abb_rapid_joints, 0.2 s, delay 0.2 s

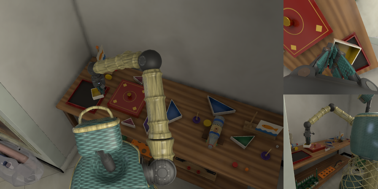R joints 124 1 47 91 -49 -55 50, 727 145 885, 0 0 -100, -22 98 0, 3. Torso joints 559. Camera -332 -201 2309, 57 4 -82, -4 -100 -8
MoveAbsJ [123.5,1.1,46.8,91.2,-48.6,-55.2,50.3], vmax, fine, tool0;
g_MoveTo 2.9;
Set_torso [558.9];

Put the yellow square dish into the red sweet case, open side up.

MoveAbsJ [123.6,1.4,46.7,91.4,-48.6,-55.0,50.1], vmax, fine, tool0;
g_MoveTo 0.0;
